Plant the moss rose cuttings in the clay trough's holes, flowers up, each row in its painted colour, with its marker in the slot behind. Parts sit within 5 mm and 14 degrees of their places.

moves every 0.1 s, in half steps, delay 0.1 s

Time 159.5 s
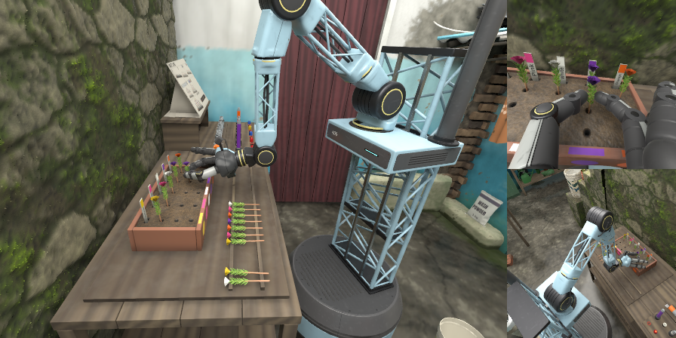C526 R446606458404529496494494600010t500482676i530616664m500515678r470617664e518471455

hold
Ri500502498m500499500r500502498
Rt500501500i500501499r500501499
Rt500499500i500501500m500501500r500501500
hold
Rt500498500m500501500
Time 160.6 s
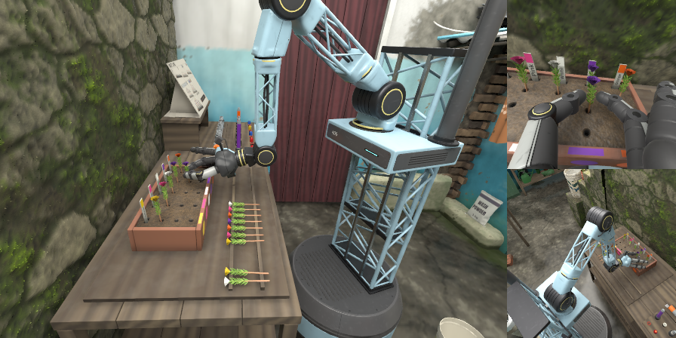C526 R446606458404529496494494600018t500478676i530616665m500519678r470617663e518471455

R502498500i500505495r500506495
R512496500i500505495m500501500
R524490501r500502498
R536480501498500494500i500503497
R540474501496500486500
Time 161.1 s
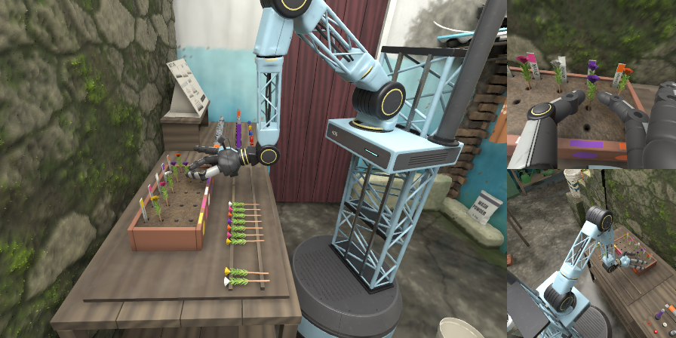C526 R450604457405531496494494600020t500477676i530619662m500521678r470624657e520468455

R538478499493500472500i500506495
R532490495491498458500t500502500m500499500e564408560
R534500491494498450500t500502499m500498499e563412576
R540508489494496448500t500503499i500501499m500497499r500496503
R549516482496496446500t500501500i500501499m500499500r500501500
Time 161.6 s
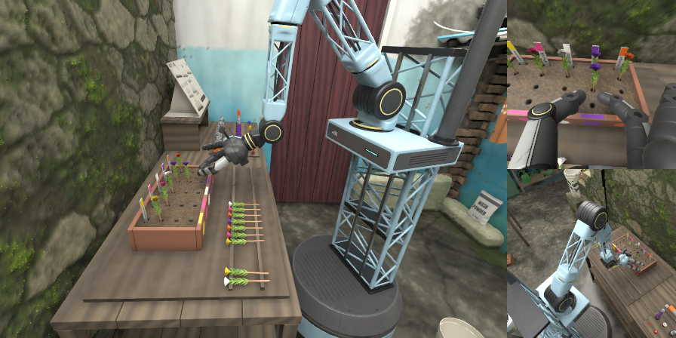C526 R460603456421561492492503600017t500479676i530624658m500519677r470624658e534447469

R555522478498498444500t500502500i500499501m500498500r500498502
R559526476500498442500i500498501r500497503
R561530476502496442500t500500501i500501499m500500501r500501499
R561532474506496442500t500499500i500502498
R559536472508498442500
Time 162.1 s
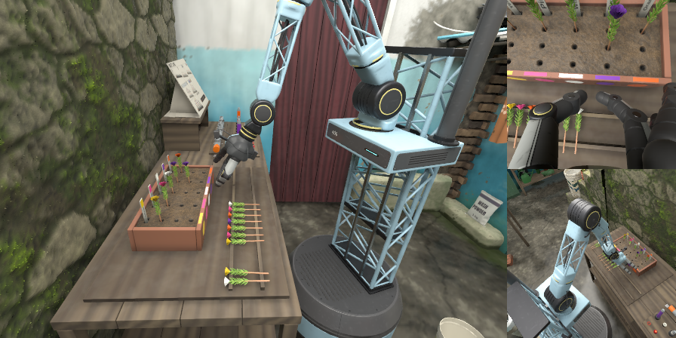C526 R477611450460591492493506600016t500480676i530623658m500519678r470623659e544440469

R555536472508498440500
R545534478510498440500e478536437
R535532483512496442500e460548455
R524528489514496448500e451552468
R512520494511498458500e453550474
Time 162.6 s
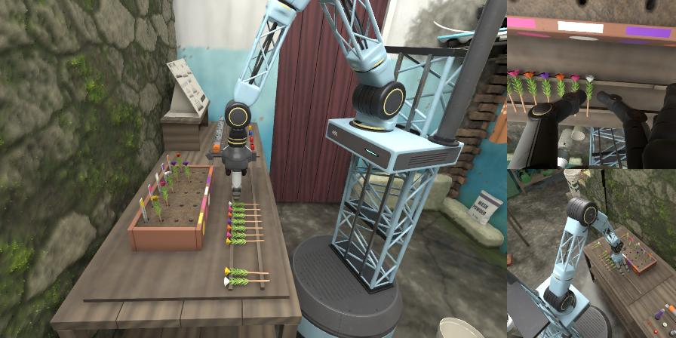C526 R489620445508600500493500600017t500479676i530624657m500519679r470624657e537449455

R506512498507498472500
R502506498502500486500
hold
hold
hold
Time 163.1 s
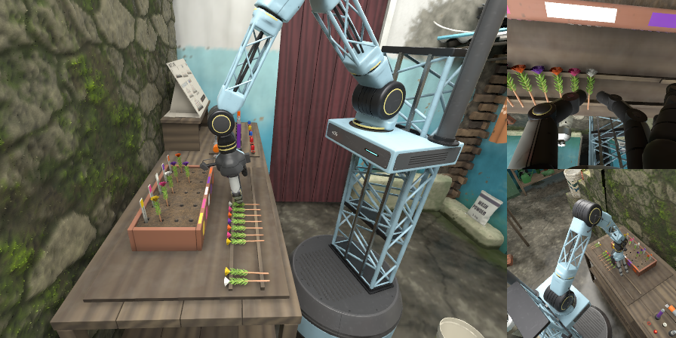C526 R490621444521598503492498600017t500479676i530624657m500519679r470624657e533454453

hold
R500510504500486500500
R502520508500474500500
R502528506500478500500
R500528504
R500524504
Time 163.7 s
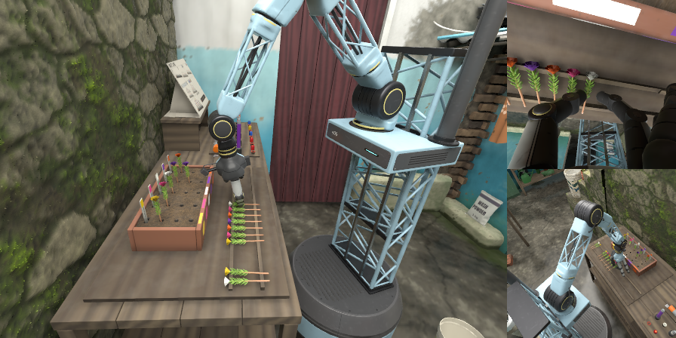C526 R490626445520598506479498598017t500479676i530624657m500519679r470624657e530457452

R500516504
R500508502
hold
hold
Rt500503500m500495499
Rt500505500
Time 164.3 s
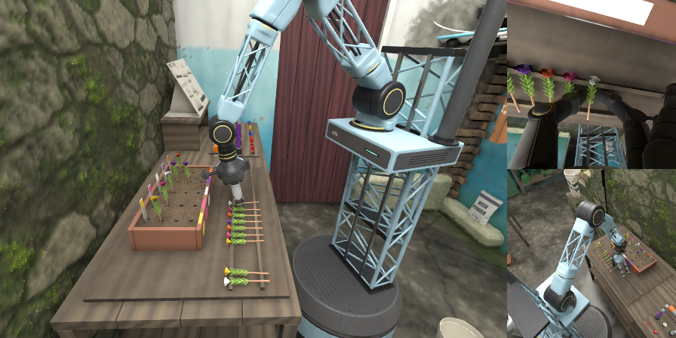C526 R490629446520598506479498598016t500479676i530624657m500518678r470624657e529459452

hold
Rt500501500i500499501m500497499r500499501
Rt500500499i500496504r500496504
Rt500501499i500494505m500496499r500495505
Rt500502499r500493505
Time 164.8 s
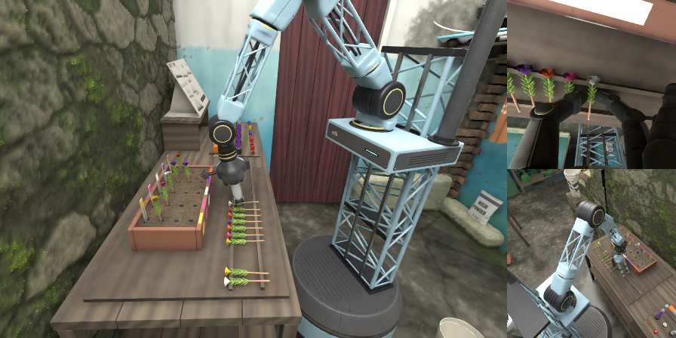C526 R490629446520598506479498598011t500481676i530622660m500515678r470622659e529459452

Ri500498502r500497502
Ri500497502r500499501
R500492500500500502500r500498501
R500476500500498506500i500498501
R496454500497494518500i500499501r500498501
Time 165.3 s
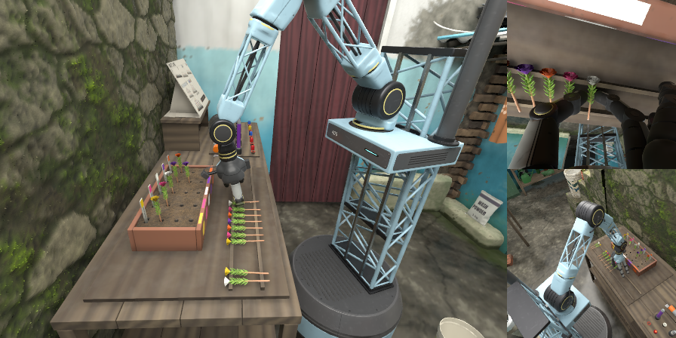C526 R490627446518598506479498598010t500481676i530616664m500515678r470616664e531457452

R488430498495490534500r500500501
R476416495490484548500
R456410492488480558500
R438414490486480562500r500500499
R424422487482480561500r500503498
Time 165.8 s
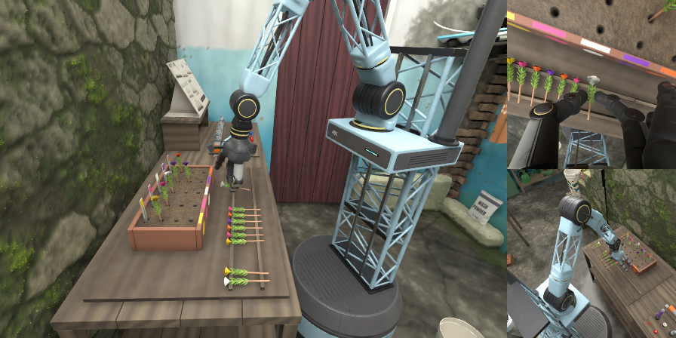C526 R480606444476597496467495594010t500481676i530616664m500515678r470616665e551438459

R416434489480482559500r500502498
R412448491480490557500r500499501e488494552
R414458487478494555500e473512523
R425470481478502553500e462528491
R432484486478514551500e449542462
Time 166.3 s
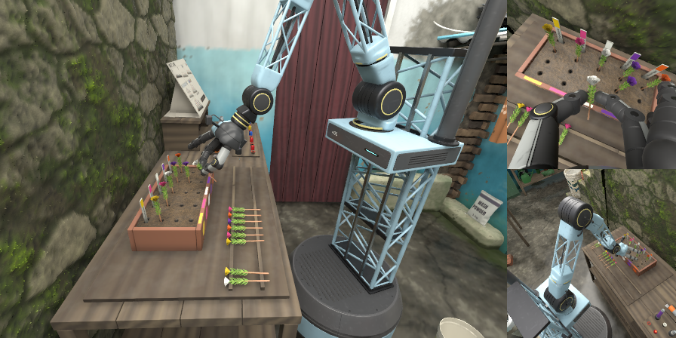C526 R458591440433571478462493592010t500482676i530616664m500515678r470616664e549437468

R444496488480524551500
R456510491486530550500
R470518493490532546500
R480522495493530540500
R490520498495524532500
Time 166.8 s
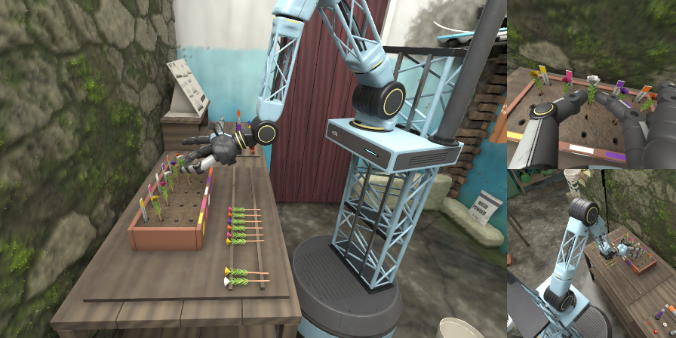C526 R447592438407536490487493599010t500482676i530616664m500515678r470615665e535454450

R496514500
R500508500500504506500
R500502502500502502500
hold
R500502498
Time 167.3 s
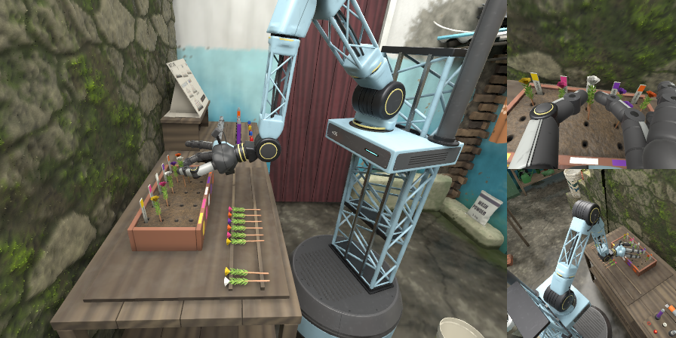C526 R446593438404529496494493600010t500482676i530616664m500515678r470615665e531459445

hold
hold
R500508500
R502516502498500500500
R502526502496500500500
R502536502
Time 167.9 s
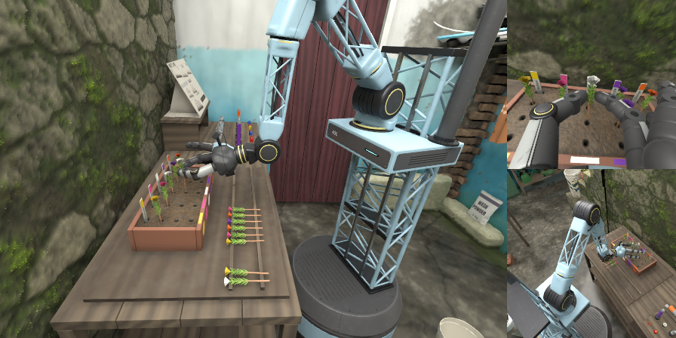C526 R446596438404529496494494600010t500482676i530616664m500515678r470615665e529462445

R502542502
R502544502
R502536500
R502526500e488526486
R502514500
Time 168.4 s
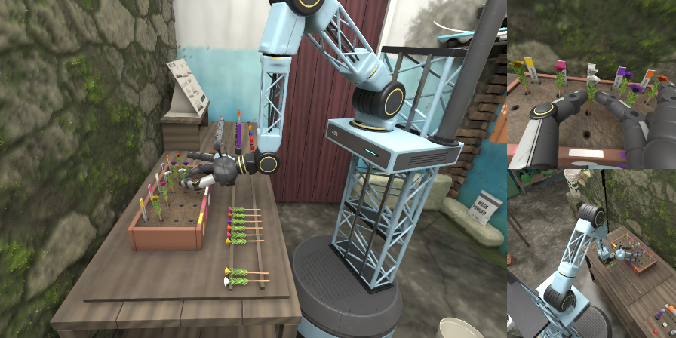C526 R447606438404529495494495600010t500482676i530616664m500515678r470615665e523471442

hold
hold
hold
Rr500500499
Rt500501500m500499500
Rt500499500m500501500r500501500
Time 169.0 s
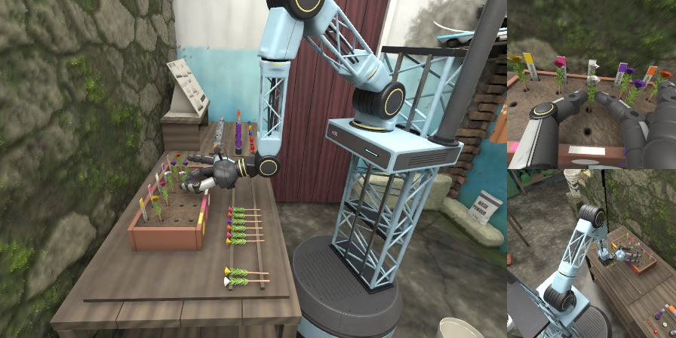C526 R447607438404529495494495600010t500482676i530616664m500515678r470615665e523472441

Rr500501500
Rt500499500m500501500
Rt500499500m500501500
Rt500498500m500502500
Rt500496500m500503500
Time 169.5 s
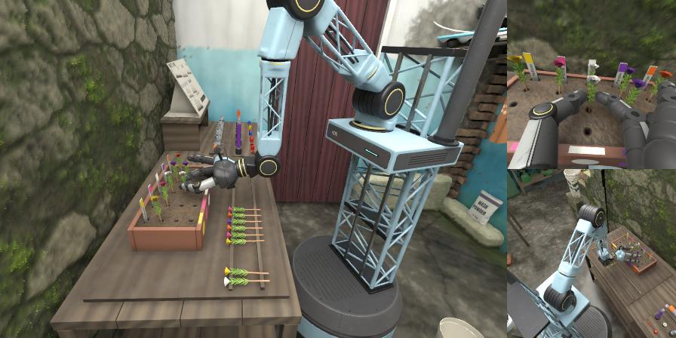C526 R447607438404529495494495600013t500480676i530616664m500516678r470616665e523472441

Rt500497500i500503498m500504500r500503498
Ri500506495r500506495
Ri500506494r500507494
R506498500i500505496r500506495
R516494503r500504496
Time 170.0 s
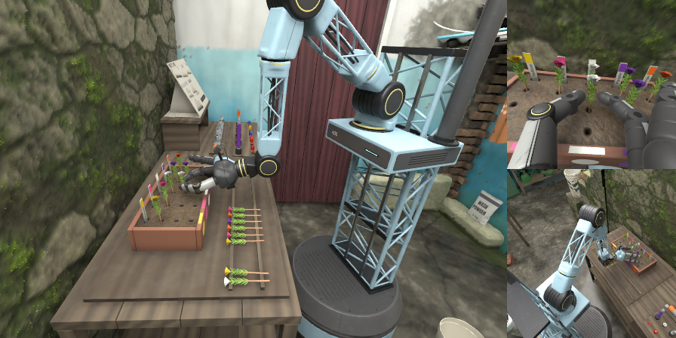C526 R447607438404529495494495600020t500477676i530619662m500520678r470622659e523472441

R530484503498500496500i500503497
R544472504496498490500i500505496
R546468502493496478500i500505496
R540478501489494464500i500505496r500503497
R538488501490492454500t500502500m500498500r500505495
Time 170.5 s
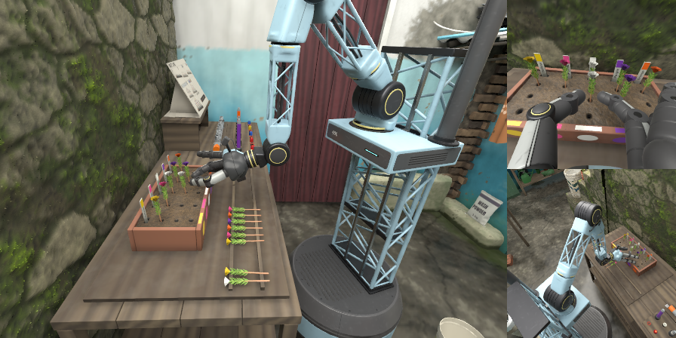C526 R457602439410542491491501600020t500477676i530624658m500520678r470619662e532457449

R544498502492492448500i500499500m500496499r500504496
R550506500494492446500t500501500i500501499m500498500r500506495
R554516496498492444500t500502499i500501499m500497499r500505496
R556524496502494442500t500501500m500501500
R558532494506496442500i500504496r500503497
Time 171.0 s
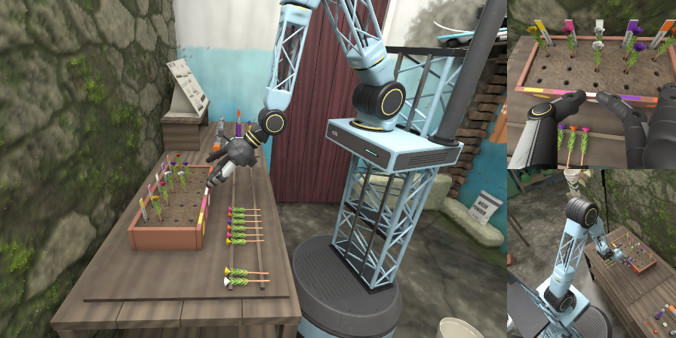C526 R471605438439578485489510599015t500479675i530622660m500517678r470623659e544441465

R558538494508496442500
R554542494510498440500
R550542492514498442500i500504496
R544540490516498443500i500503497
R534538491516500445500e468546441
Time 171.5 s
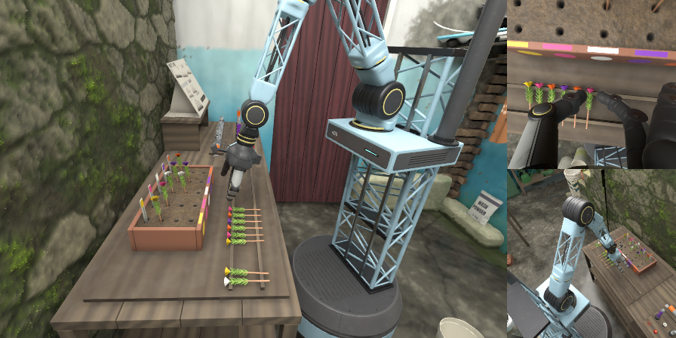C526 R485615437480598492491507599016t500479676i530621660m500519678r470625657e545442459

R524534497516500447500e449554464
R514526500514500454500e447554476
R506516498511500464500i500503497e457546483
R502508498507500478500
R500504500
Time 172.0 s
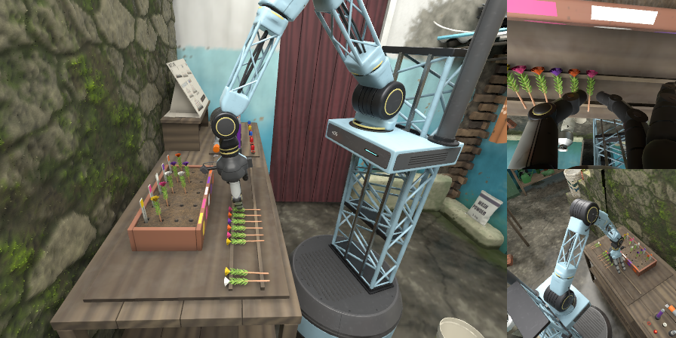C526 R491622436520598503493498600016t500479676i530620661m500519678r470625657e534455449

Ri500503497
hold
Ri500503497
Ri500506495
R500504504500492500500
R502512508500480500500
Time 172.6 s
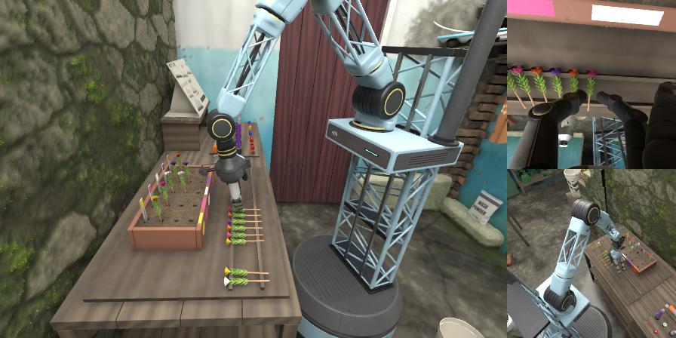C526 R491622436521598504492498600016t500479676i530620661m500519678r470625657e533455449

R502520508500480500500
R502526504500490500500
R500526502
R498520500
R500512500
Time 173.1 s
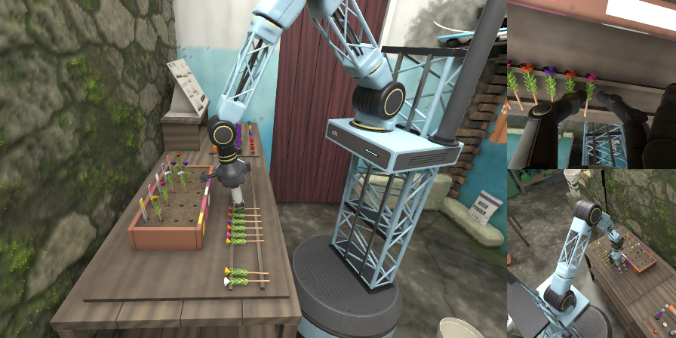C526 R491628438520598506482498598016t500479676i530624657m500519678r470625657e530459448

hold
hold
Rt500501500m500499500
Rt500504500m500496500
hold
Rm500496500
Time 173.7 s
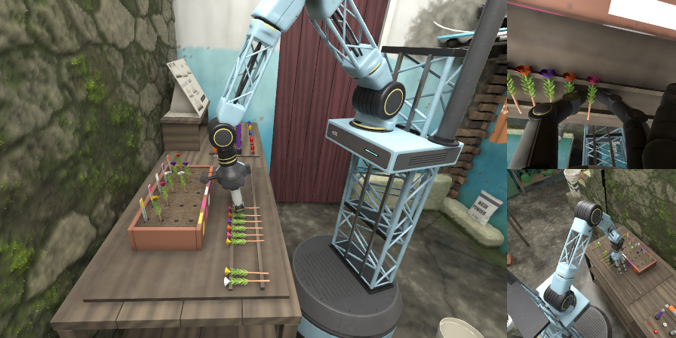C526 R491629437520598506482498598013t500481676i530624657m500517678r470625657e530459448

Rt500501500i500499501m500498499r500498502
Ri500497502r500495504
Rt500502499i500496503m500497499r500493506
hold
Ri500495504r500496503
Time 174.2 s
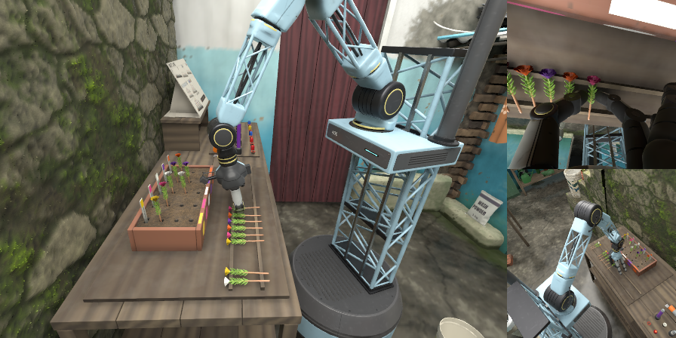C526 R491629437520598506482498598011t500482676i530621660m500516678r470620661e530459448

hold
hold
R500486502500498504500i500498502r500499501
R498468500498498508500
R492442496493498524500e556442512
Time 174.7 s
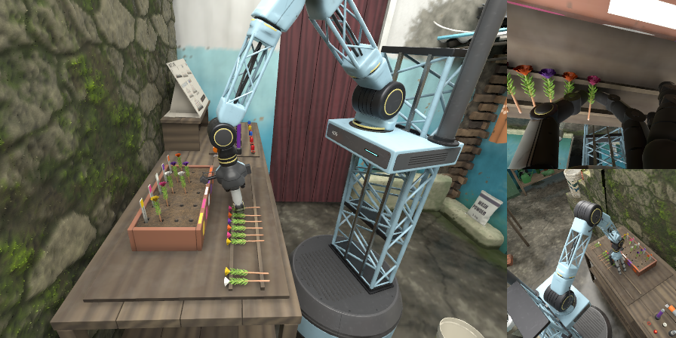C526 R491628438519598506481498598010t500482675i530617664m500516678r470616664e531458448

R484426493489496538500e579420521
R470414487484494549500i500501499
R453412480482496557500
R433418472480498561500
R423424465480498563500i500499500
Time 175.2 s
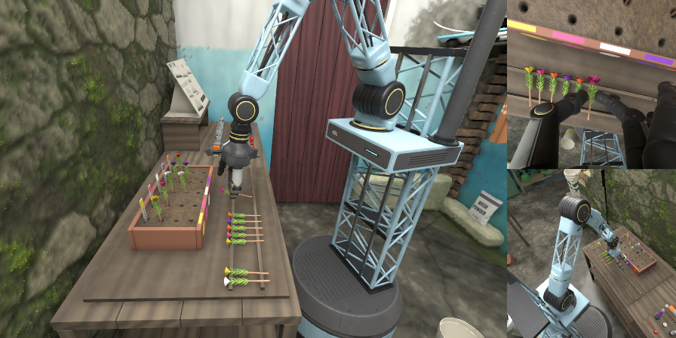C526 R482607434479597493478502597010t500482675i530617664m500516678r470616664e552438457

R415436463484500561500
R411448463486504562500
R417464461488508562500
R423478465490510560500
R437492470494512558500
